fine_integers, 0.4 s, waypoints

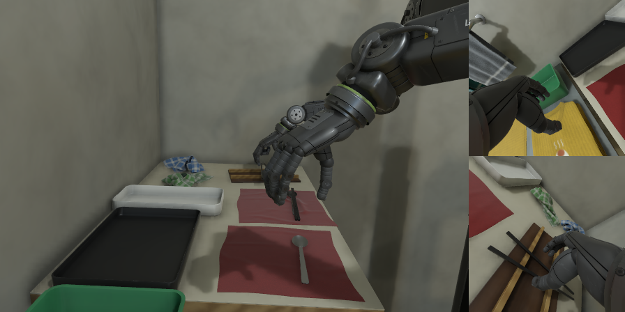R 470 -424 59, -1 0 -100, 100 8 -1, 50, tips 12 8 104, 20 71 105, 5 71 105, -8 34 55, -18 33 50. L 463 345 217, 0 0 -100, -98 -17 0, 50, tips 12 -8 104, 18 -71 106, 3 -71 105, -10 -71 102, -23 -73 92. Base. Camera 529 789 373, 5 -97 -24, -100 -6 2
47042,-42447,5860,-21308,-23017,75,5028,1242,780,10430,2006,7059,10541,503,7076,10536,-811,3373,5548,-1819,3313,4951,46250,34475,21706,24049,-20166,-52,5021,1225,-785,10443,1765,-7072,10562,349,-7060,10534,-1043,-7118,10219,-2277,-7256,9154,0,0,0

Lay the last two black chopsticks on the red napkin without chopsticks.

47185,-42492,2539,-21248,-23143,-21,5058,1248,769,10431,2002,7091,10534,498,7109,10537,-814,3373,5555,-1806,3314,4959,46238,34459,21714,24048,-20165,-56,5029,1226,-755,10444,1762,-7125,10565,345,-7042,10531,-1048,-7142,10216,-2270,-7330,9160,0,-7,1
